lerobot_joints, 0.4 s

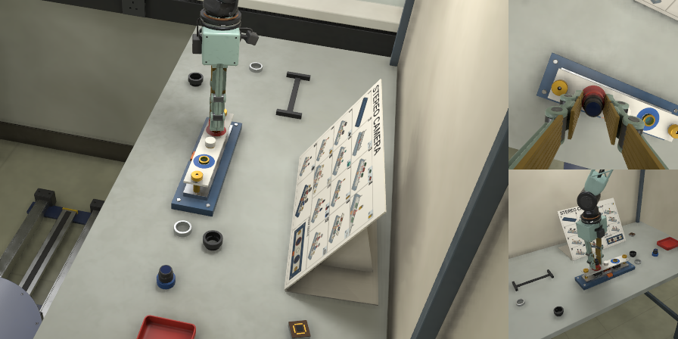R joints -35 43 110 -12 30 30, 640 377 906, 3 -11 -99, 26 -96 11, 36. Torso joints 165. Base. Camera 889 -829 1851, -9 74 -67, 98 19 8
{"j1.pos": -34.6, "j2.pos": 42.8, "j3.pos": 110.0, "j4.pos": -12.2, "j5.pos": 30.0, "j6.pos": 30.3, "grip.pos": 21, "t1.pos": 165.0, "forward.pos": 0.0, "left.pos": 0.0, "turn_left.pos": 0.0}

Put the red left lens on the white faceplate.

{"j1.pos": -34.7, "j2.pos": 43.2, "j3.pos": 110.4, "j4.pos": -12.7, "j5.pos": 29.0, "j6.pos": 31.0, "grip.pos": 15, "t1.pos": 165.0, "forward.pos": 0.0, "left.pos": 0.1, "turn_left.pos": 0.0}
